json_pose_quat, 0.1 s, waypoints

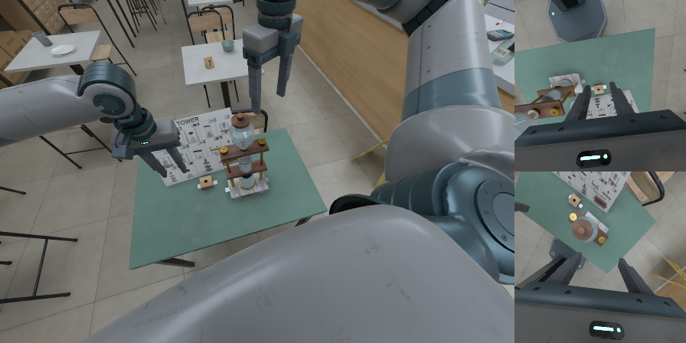R 467 -241 507, 1 0 -100, 34 -94 0, 90. L 471 73 363, 0 0 -100, 18 98 0, 46. Base. Camera 117 -32 803, 46 -23 -86, -44 -90 0
{"right": {"position": [0.467, -0.241, 0.507], "rotation": [0.000, -0.985, -0.170, -0.003], "gripper": 0.090}, "left": {"position": [0.471, 0.073, 0.363], "rotation": [0.000, -0.092, -0.996, 0.000], "gripper": 0.046}, "base": [0.000, 0.000, 0.000]}

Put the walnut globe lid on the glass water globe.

{"right": {"position": [0.451, -0.275, 0.505], "rotation": [0.002, -0.986, -0.169, -0.001]}, "left": {"position": [0.471, 0.074, 0.363], "rotation": [0.001, -0.092, -0.996, -0.001]}, "base": [0.000, 0.001, 0.000]}
